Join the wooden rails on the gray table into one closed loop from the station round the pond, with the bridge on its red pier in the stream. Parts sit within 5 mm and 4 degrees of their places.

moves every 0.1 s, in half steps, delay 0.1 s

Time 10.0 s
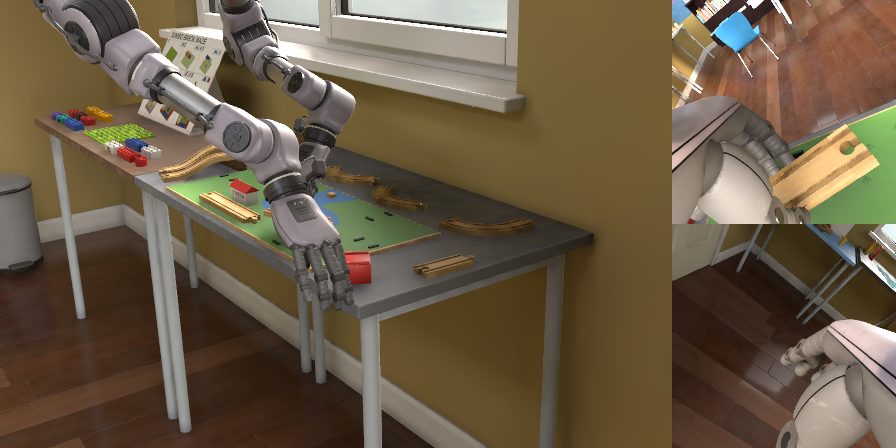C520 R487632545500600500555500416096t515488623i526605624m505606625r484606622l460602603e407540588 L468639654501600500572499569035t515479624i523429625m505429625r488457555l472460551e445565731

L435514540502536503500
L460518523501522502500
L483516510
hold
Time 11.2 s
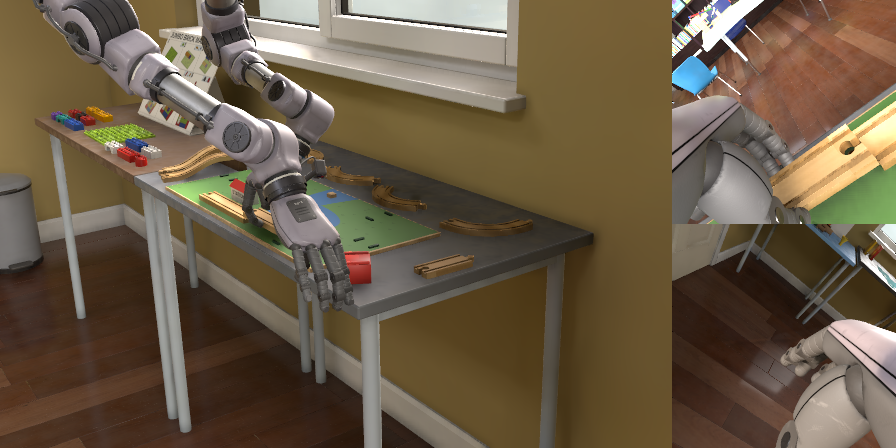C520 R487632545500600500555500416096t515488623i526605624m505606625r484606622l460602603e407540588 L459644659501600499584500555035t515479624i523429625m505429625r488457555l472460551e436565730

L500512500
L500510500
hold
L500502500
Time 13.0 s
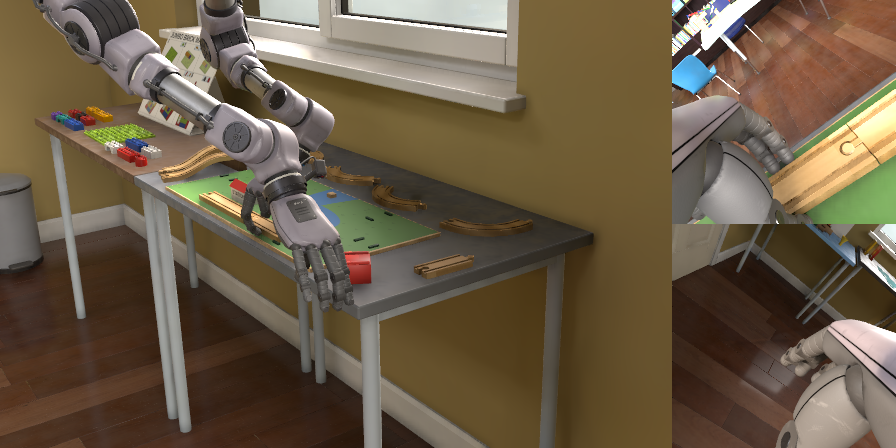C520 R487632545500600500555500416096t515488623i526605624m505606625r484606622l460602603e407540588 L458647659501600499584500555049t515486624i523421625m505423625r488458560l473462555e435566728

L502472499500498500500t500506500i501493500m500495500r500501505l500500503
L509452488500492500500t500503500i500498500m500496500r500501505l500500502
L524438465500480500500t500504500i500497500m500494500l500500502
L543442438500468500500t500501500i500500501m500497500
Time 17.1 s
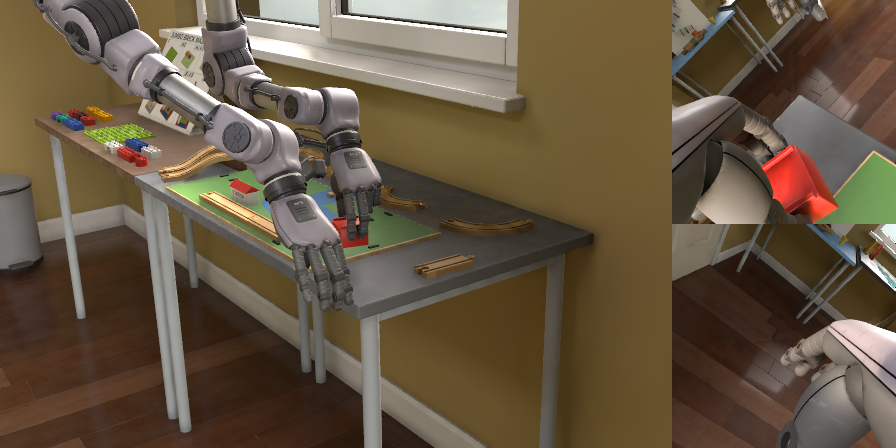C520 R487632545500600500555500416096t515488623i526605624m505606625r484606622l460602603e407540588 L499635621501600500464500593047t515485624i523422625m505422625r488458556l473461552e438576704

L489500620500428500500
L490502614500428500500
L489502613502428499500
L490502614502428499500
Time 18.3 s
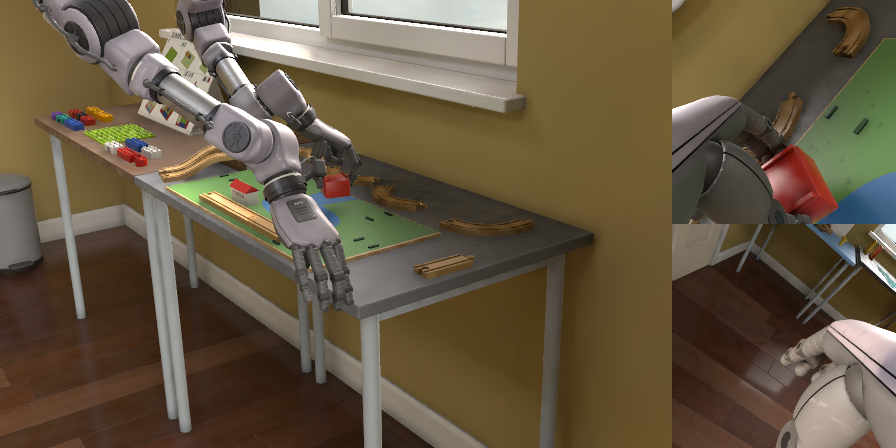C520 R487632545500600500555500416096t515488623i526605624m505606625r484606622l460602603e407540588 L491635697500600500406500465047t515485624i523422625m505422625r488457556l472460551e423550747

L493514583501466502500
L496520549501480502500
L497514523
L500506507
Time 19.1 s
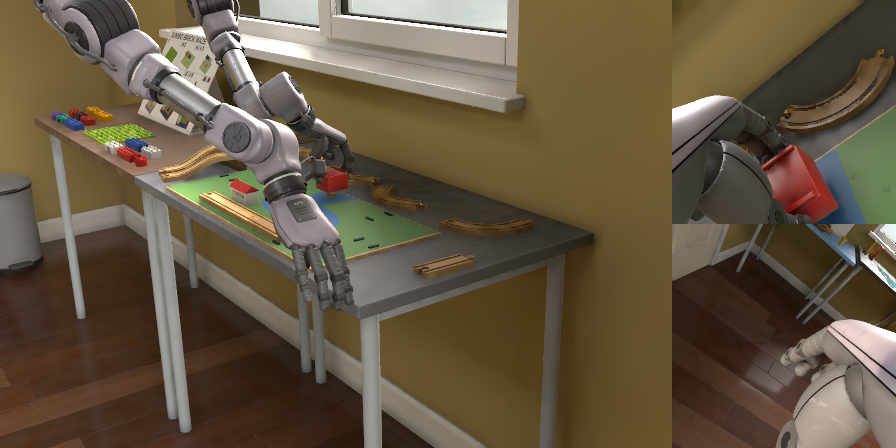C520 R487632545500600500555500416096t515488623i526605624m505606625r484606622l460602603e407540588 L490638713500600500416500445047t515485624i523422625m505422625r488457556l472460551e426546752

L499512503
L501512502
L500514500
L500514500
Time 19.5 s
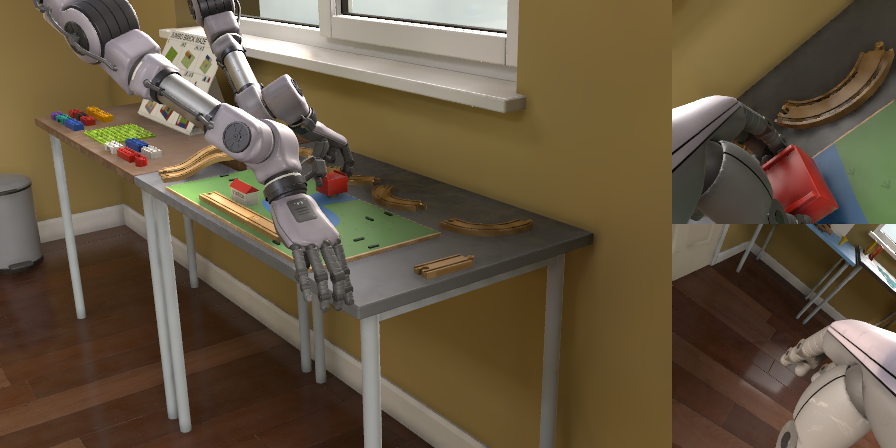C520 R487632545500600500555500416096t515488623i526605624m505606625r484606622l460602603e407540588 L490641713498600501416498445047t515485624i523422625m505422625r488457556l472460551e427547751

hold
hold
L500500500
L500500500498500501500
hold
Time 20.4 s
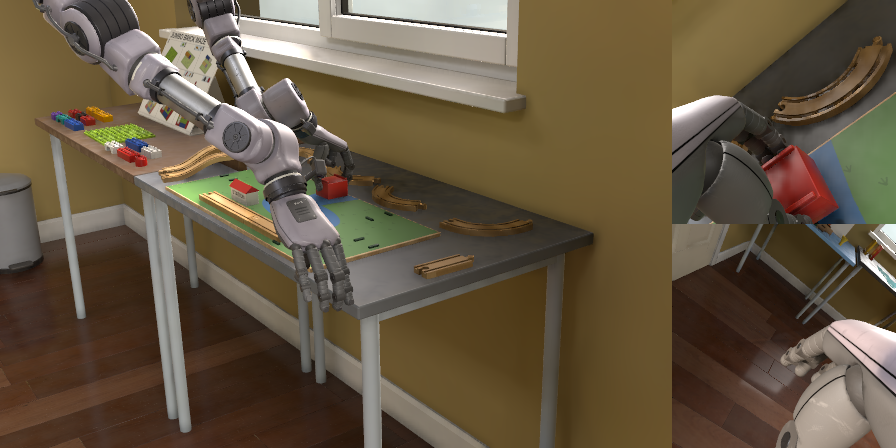C520 R487632545500600500555500416096t515488623i526605624m505606625r484606622l460602603e407540588 L490643713499600501416500445047t515485624i523423625m505423625r488457556l472460551e425548749

L500508500t500501500i500499500m500499500l500501500
Ll500501500
Li500499500m500499500
Lt500501500i500499500m500499500
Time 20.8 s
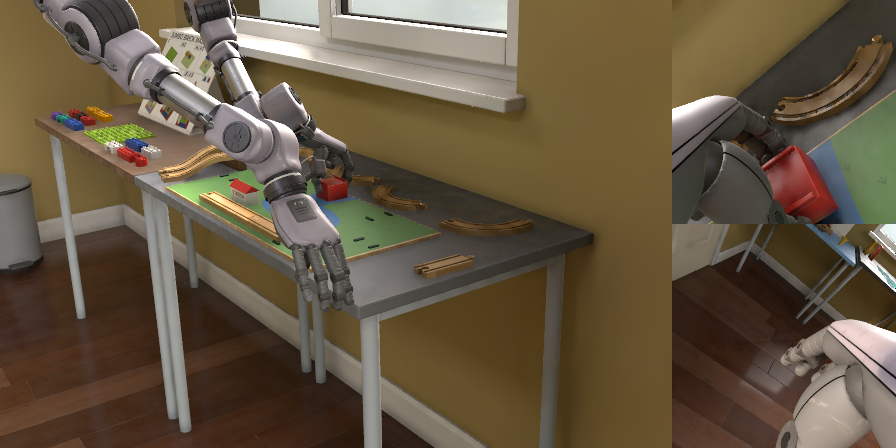C520 R487632545500600500555500416096t515488623i526605624m505606625r484606622l460602603e407540588 L490644713500600502416501445051t515487625i523421625m505421626r488457556l472461551e425549748

Lt500503500i500497500m500497500
Lt501507500i501493500m500493500r500501503l500501502
Lr500502506l500501504
Lt500504500r500503507l500501506
L500496500t500501500r500501506l500501505
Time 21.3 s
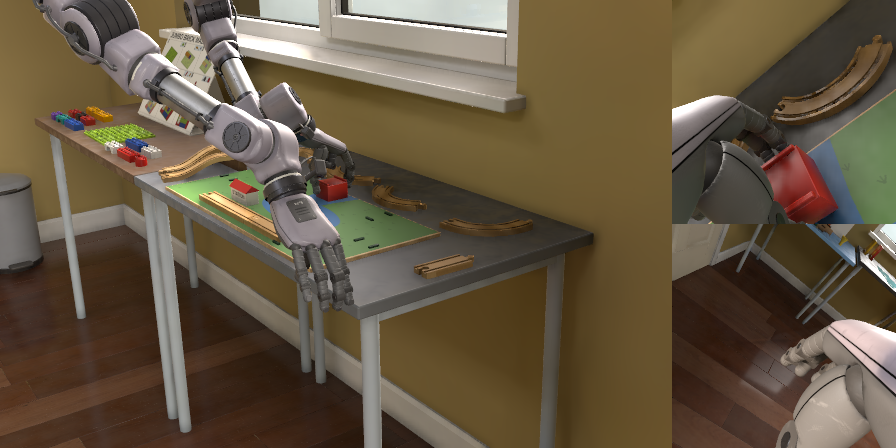C520 R487632545500600500555500416096t515488623i526605624m505606625r484606622l460602603e407540588 L490644713500600502416501445064t515493625i524414625m505414626r489460561l473462555e425549748

L500474500r500500504l500501504
L500450500r500500503
L502440499502502499500l500500502
L510446497t500499500i500501500m500501500
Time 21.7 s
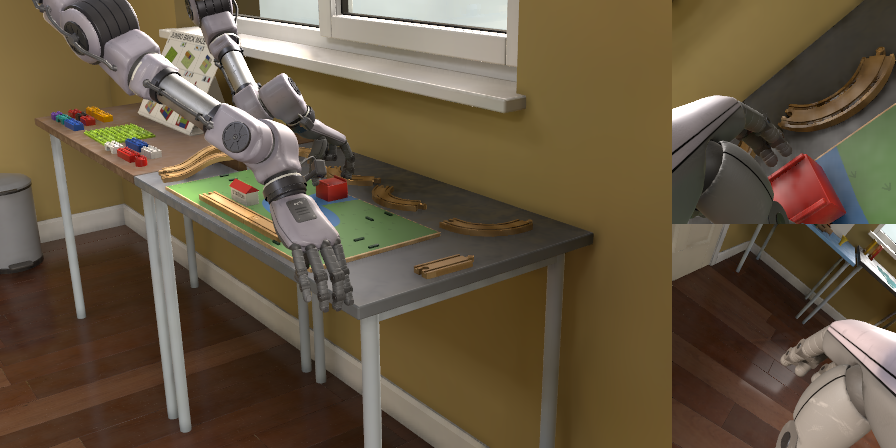C520 R487632545500600500555500416096t515488623i526605624m505606625r484606622l460602603e407540588 L490636713500600503416502446064t515493625i524414625m505414626r489460566l473463559e426545752

L539452491500506500500t500496500i500502500m500502500
L573460486498510501500t500499500
L605476481497514499500t500499500
L613500476497514499500t500494500i500504500m500504499r500500499l500500499
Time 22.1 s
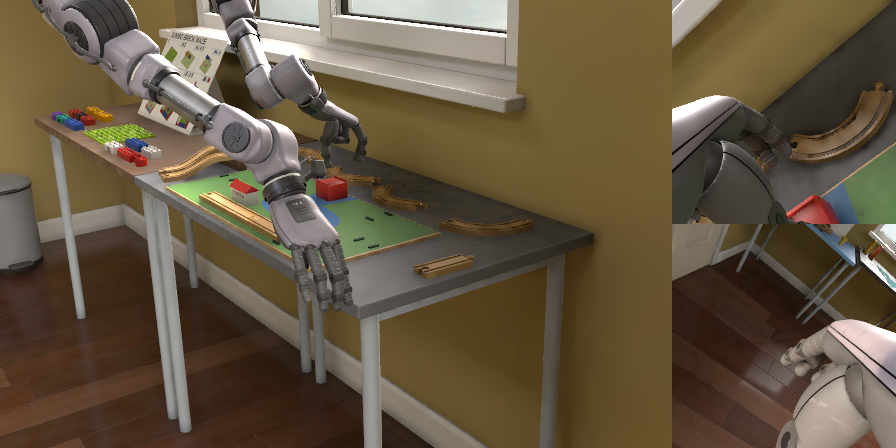C520 R487632545500600500555500416096t515488623i526605624m505606625r484606622l460602603e407540588 L503628710500600502413501451061t515491625i524416625m505416626r489460566l473462560e443539758

L598532478498514501500t500501500i500501500m500501500r500499500l500500499
L574556485498512501500t500495500i500503500m500503500r500500499
L540562493t500501500i500499500m500499500r500500501l500500501
L514554496499504498500l500500501
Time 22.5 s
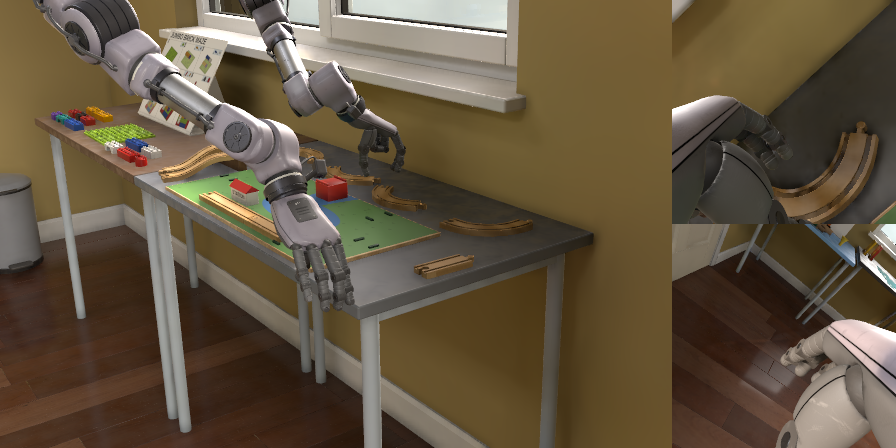C520 R487632545500600500555500416096t515488623i526605624m505606625r484606622l460602603e407540588 L519637707500600500409500458055t515488625i524418625m505418625r489460565l473462559e453546752

L500532500i500499500m500499500
L498512501
L501500502500500500500
L500500500
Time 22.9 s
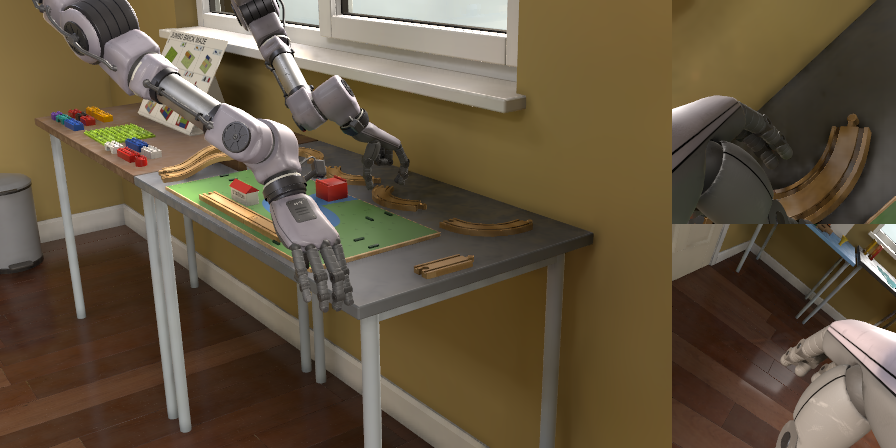C520 R487632545500600500555500416096t515488623i526605624m505606625r484606622l460602603e407540588 L519641707500600500409500459057t515489625i524417625m505417625r489460566l473462560e451549749

hold
hold
hold
L500514500
L500528500t500499500i500502500m500502500
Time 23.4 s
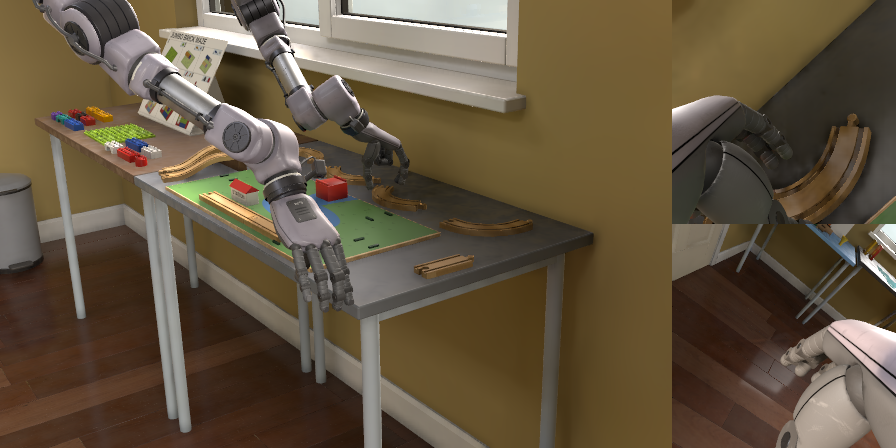C520 R487632545500600500555500416096t515488623i526605624m505606625r484606622l460602603e407540588 L519641707500600500409500459057t515489625i524417625m505417625r489460566l473462560e451550749

L498534501t500495500i499505500m500505500
L500532500t500492500i499509500m500508500
L500528500t500489500i499510500m500510500
L500520500t500493500
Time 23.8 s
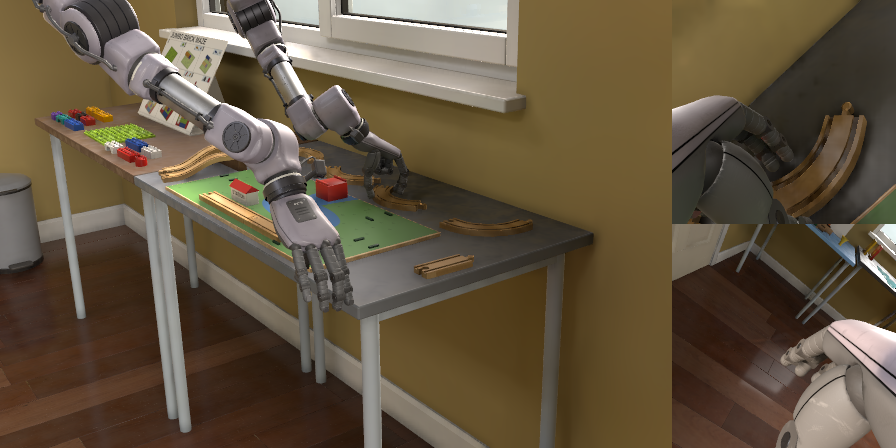C520 R487632545500600500555500416096t515488623i526605624m505606625r484606622l460602603e407540588 L519648707500600500409500459045t515484625i523424625m505423625r489460566l473462560e449554744

L498510501t500496499i500502499m500502499r500500499l500500499
Lt501491498i500503499m500503499r500500497l500500498
Lt501485497i500505499m500505498l500500497
Li500506499r500500497
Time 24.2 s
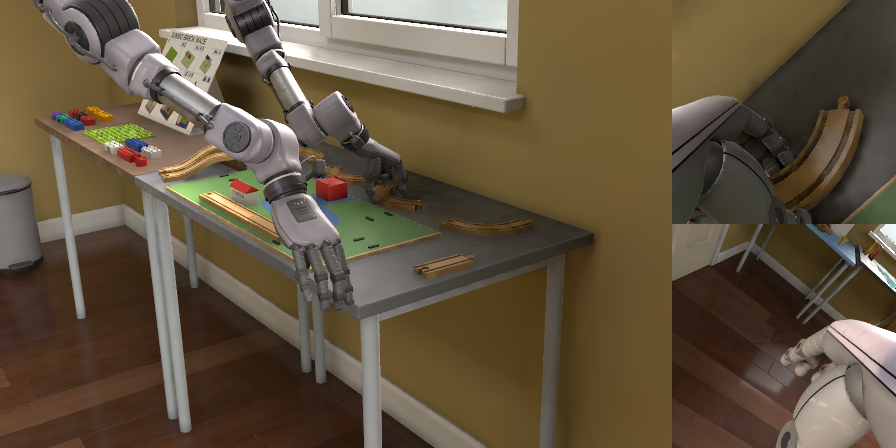C520 R487632545500600500555500416096t515488623i526605624m505606625r484606622l460602603e407540588 L519650707500600500409500459038t515479624i523427625m505427625r489460565l473462558e448555744

Lt501486497i499509499m500508498r500500497l500500498
Lt501486497m500509498l500500498
L500498500500502500500r500500497l500500498
L500484500500508500500m500508498r500500497l500500498
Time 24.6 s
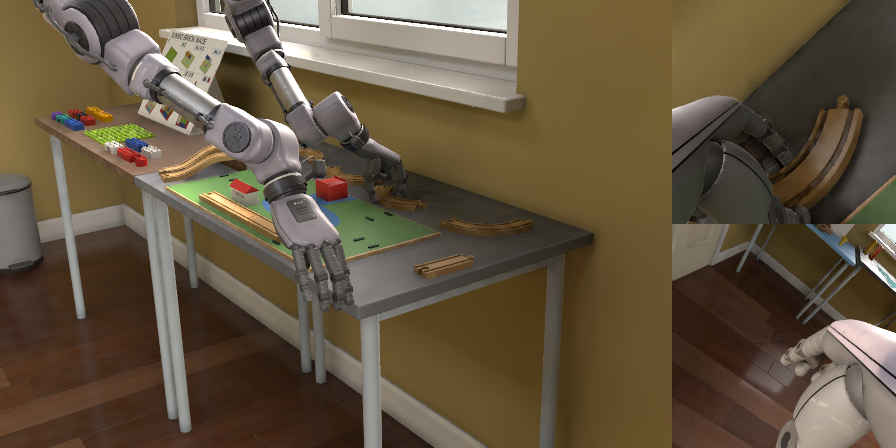C520 R487632545500600500555500416096t515488623i526605624m505606625r484606622l460602603e407540588 L519650707500600500409500459036t515479624i523428625m505427625r489460561l473462556e448555744

L501470497500516500500
L502464492500530500500t501485497r500499497l500499498
L503468485500542500500
L499474478500550500500
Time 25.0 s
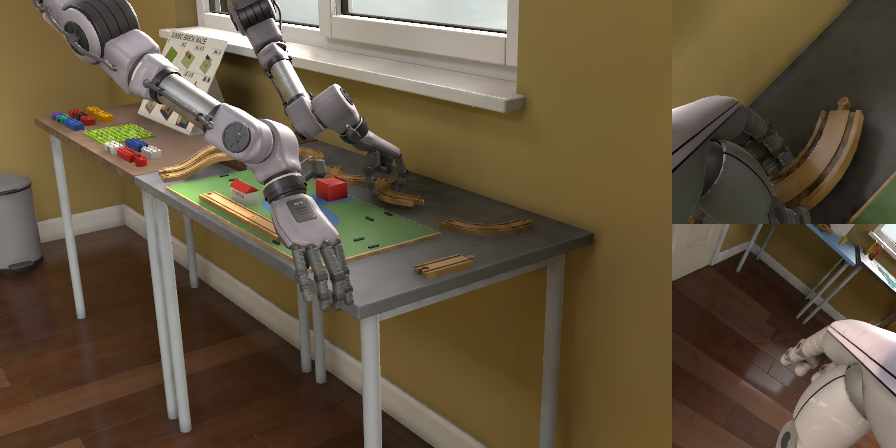C520 R487632545500600500555500416096t515488623i526605624m505606625r484606622l460602603e407540588 L519645706500600500405500469036t515479624i523428625m505428625r489460558l473462554e450550748

L499480475500552500500r500499499l500499498
L500486472500552500500
L501490474500550500500
L501494474498550501500
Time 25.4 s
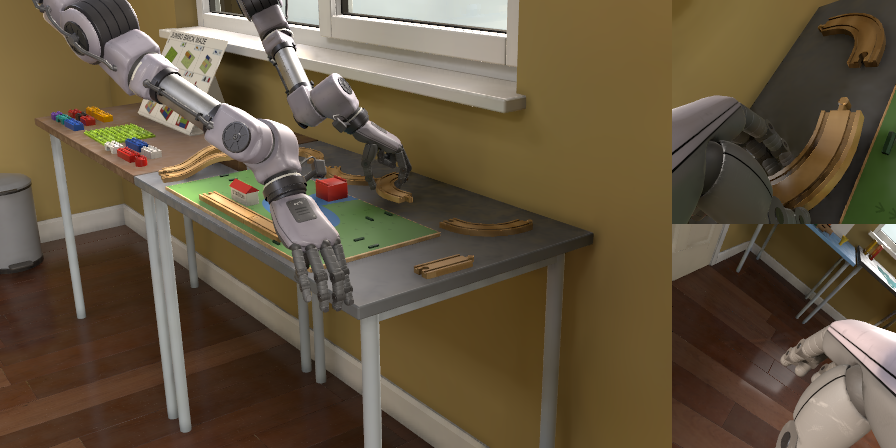C520 R487632545500600500555500416096t515488623i526605624m505606625r484606622l460602603e407540588 L519640700501600501400500509036t515479624i523428625m505428625r488458556l472461551e454542754

L501494474498552501500
L501496474500552500500
L499496475500550500500
L499498475500550500500
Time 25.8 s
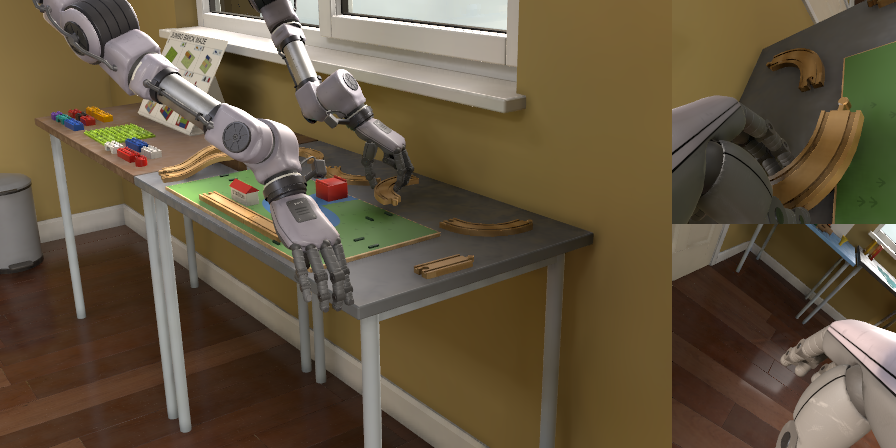C520 R487632545500600500555500416096t515488623i526605624m505606625r484606622l460602603e407540588 L519639695501600501411500545036t515479624i523428625m505428625r488458556l472461551e460539755

L502498476500550500500
L503498477500548500500
L502498480498542501500
L501500481501542502500
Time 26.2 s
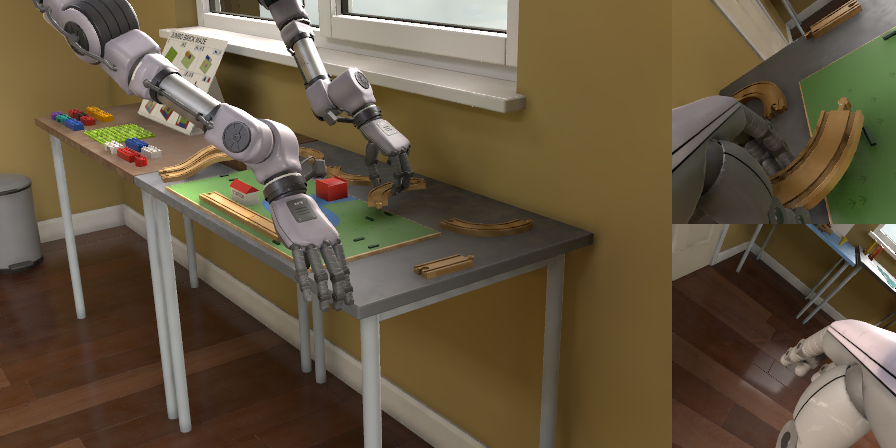C520 R487632545500600500555500416096t515488623i526605624m505606625r484606622l460602603e407540588 L520639690501600500431500572036t515479624i523428625m505428625r488458556l472461551e464538754

L500500479501546502500
L500500477501548502500
L501500478502550499500
L500500479502550499500
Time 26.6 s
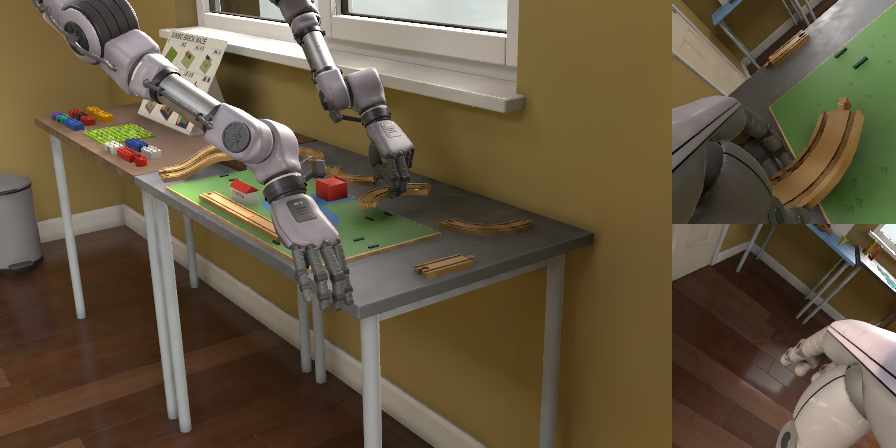C520 R487632545500600500555500416096t515488623i526605624m505606625r484606622l460602603e407540588 L520639686500600500457500590036t515479624i523428625m505428625r488458556l472461551e472535752

L499500478501552502500
L500500477501552502500
L500498477501552502500
L499498478501552502500
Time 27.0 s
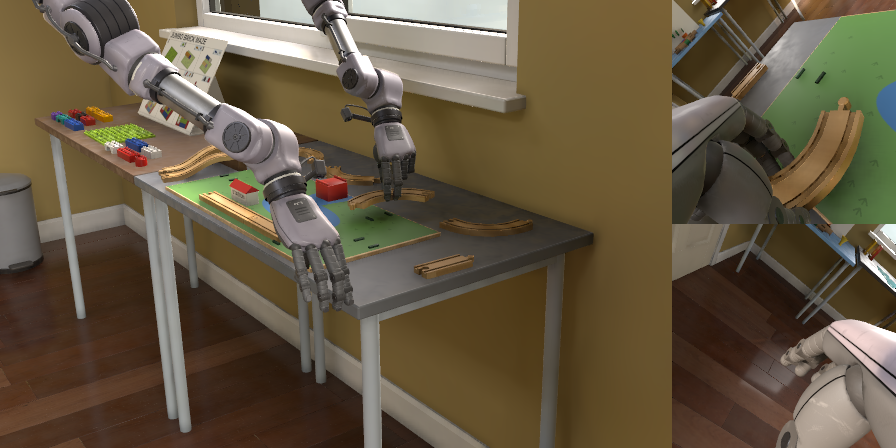C520 R487632545500600500555500416096t515488623i526605624m505606625r484606622l460602603e407540589 L520639682501600500487500599036t515479624i523428625m505428625r488458556l472461551e482532749

L499498478498552501500
L500500477498552501500
L501500478501552502500
L501500478501552502500
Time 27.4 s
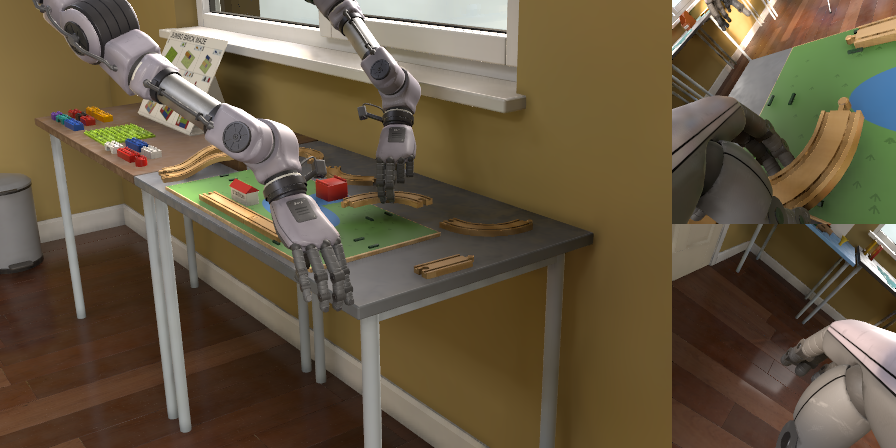C520 R487632545500600500555500416096t515488623i526605624m505606625r484606622l460602603e407540589 L520639677501600499528500596036t515479624i523428625m505428625r488458556l472461551e486538741

L501500478500552500500
L501500478500550500500
L500500477502550499500
L502500476503550501500
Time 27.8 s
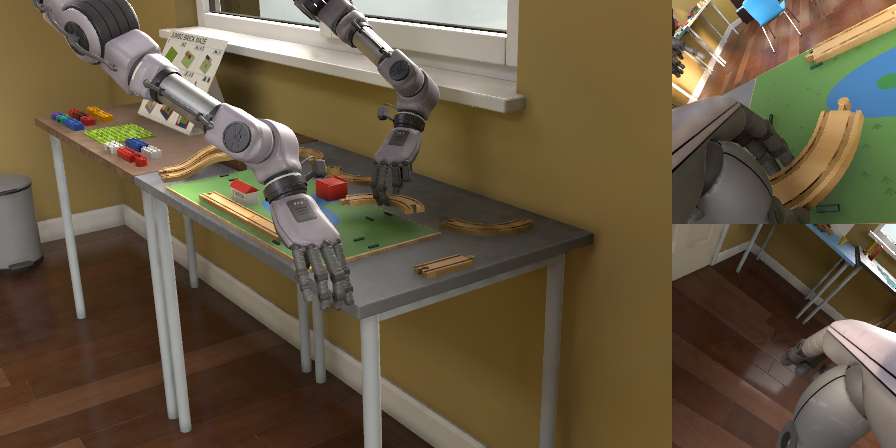C520 R487632545500600500555500416096t515488623i526605624m505606625r484606622l460602603e407540589 L520639672500600499561500579036t515479624i523428625m505428625r488458556l472461551e487547732

L502500476501550502500
L502500476500550500500
L501500474502550499500
L499500475502552499500
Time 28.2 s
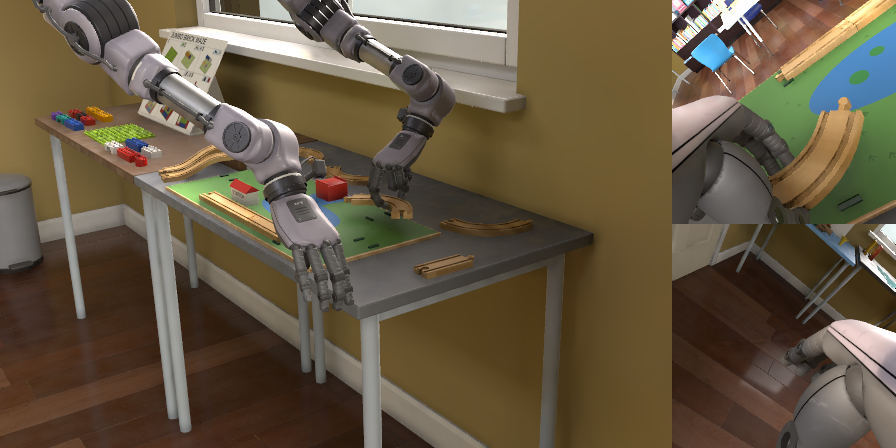C520 R487632545500600500555500416096t515488623i526605624m505606625r484606622l460602603e407540589 L520639668500600499582500557036t515479624i523428625m505428625r488458556l472461551e486553723

L500500472501550502500
L502500471501550502500
L501500469502550499500
L500502468502550499500
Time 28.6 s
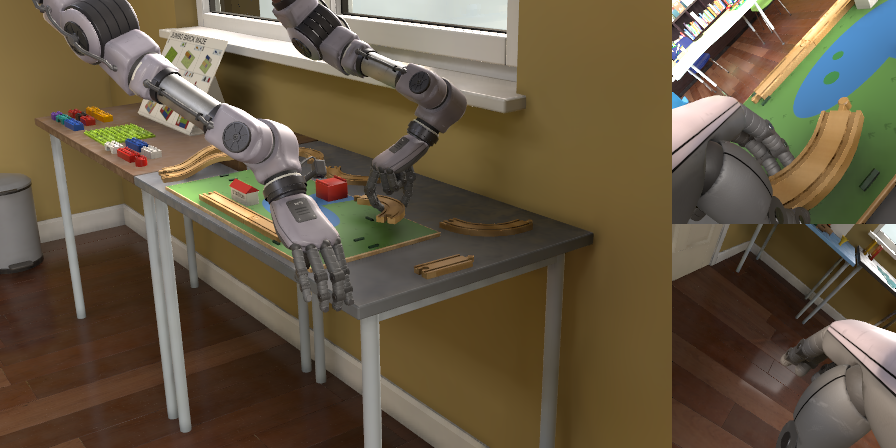C520 R487632545500600500555500416096t515488623i526605624m505606625r484606622l460602603e407540589 L520639662499600499597501523036t515479624i523428625m505428625r488458556l472461551e485561708

L500504468502548499500
L502508468502544499500
L502514476502534499500
L501516486500520500500
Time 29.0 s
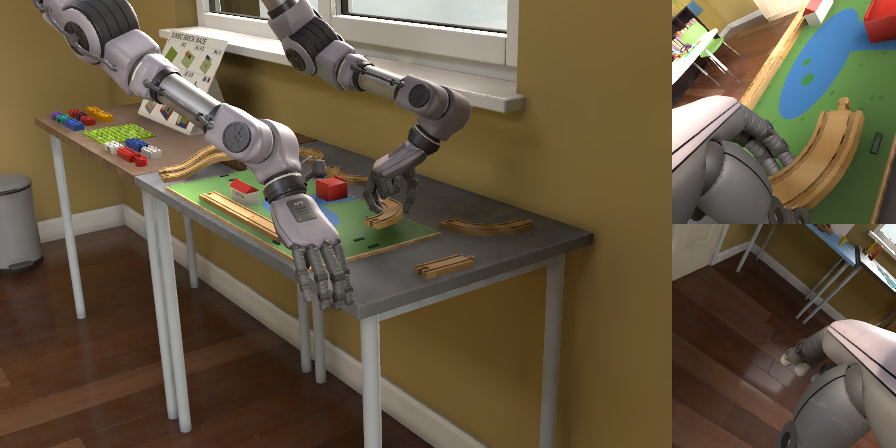C520 R487632545500600500555500416096t515488623i526605624m505606625r484606622l460602603e407540589 L520640656500600500599500489036t515479624i523428625m505428625r488458556l472461551e483565692

L500510496500510500500
hold
L500500500
hold
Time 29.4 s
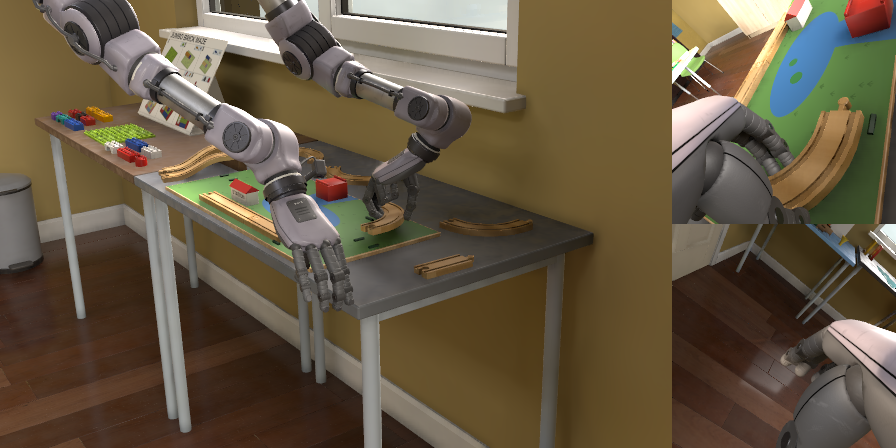C520 R487632545500600500555500416096t515488623i526605624m505606625r484606622l460602603e407540588 L520642654500600500598500479036t515479624i523428625m505428625r488458556l472461551e482566686

L500502500502498499500
L498506501504498500500
L497510499505498501500
L497512499
L500514500
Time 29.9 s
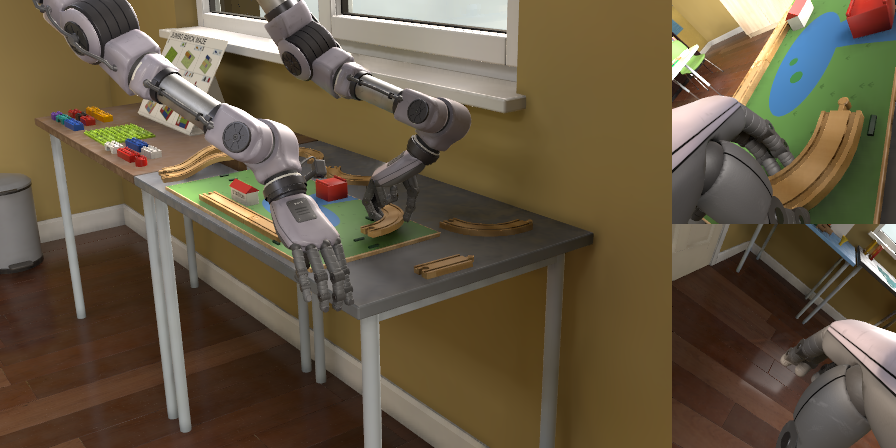C520 R487632545500600500555500416096t515488623i526605624m505606625r484606622l460602603e407540588 L520644654499600502598501480036t515479624i523428625m505428625r488458556l472461551e482566683

L501514502
L500512500
hold
Lt503485497m500507498r500499499l500499500
